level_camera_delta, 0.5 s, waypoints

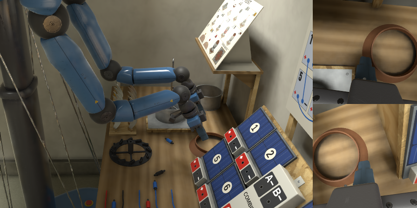R 234 767 1099, 51 86 -4, -8 -1 -100, 0. L 249 767 1296, 51 86 -4, -7 0 -100, 0. Base. Camera 893, 2 49 87, 100 -4 0

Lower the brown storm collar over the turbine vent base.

R525542500501500500500 L525542494500500500500 B500500500
